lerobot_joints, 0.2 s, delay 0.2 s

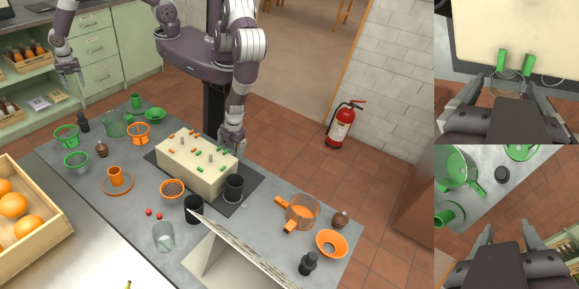R joints 27 48 20 80 0 32 -92, 460 -396 194, -1 0 -100, 90 -43 -1, 62. L joints 52 43 48 113 0 -25 -48, 178 338 94, 0 0 -100, 8 -100 0, 94. Torso joints 856. Base. Camera 851 843 903, -55 -48 -68, -68 73 4
{"right_j1.pos": 27.4, "right_j2.pos": 48.5, "right_j3.pos": 20.0, "right_j4.pos": 79.8, "right_j5.pos": -0.5, "right_j6.pos": 32.1, "right_j7.pos": -91.7, "right_grip.pos": 66, "left_j1.pos": 52.2, "left_j2.pos": 42.9, "left_j3.pos": 47.8, "left_j4.pos": 113.5, "left_j5.pos": -0.3, "left_j6.pos": -24.7, "left_j7.pos": -47.6, "left_grip.pos": 100, "t1.pos": 856.3, "forward.pos": 0.0, "left.pos": 0.0, "turn_left.pos": 0.0}

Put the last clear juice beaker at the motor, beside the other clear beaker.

{"right_j1.pos": 27.3, "right_j2.pos": 48.6, "right_j3.pos": 20.0, "right_j4.pos": 79.7, "right_j5.pos": -0.5, "right_j6.pos": 32.2, "right_j7.pos": -91.6, "right_grip.pos": 66, "left_j1.pos": 51.3, "left_j2.pos": 28.2, "left_j3.pos": 40.5, "left_j4.pos": 124.3, "left_j5.pos": -0.9, "left_j6.pos": -13.3, "left_j7.pos": -46.8, "left_grip.pos": 100, "t1.pos": 856.2, "forward.pos": 0.0, "left.pos": 0.0, "turn_left.pos": 0.0}
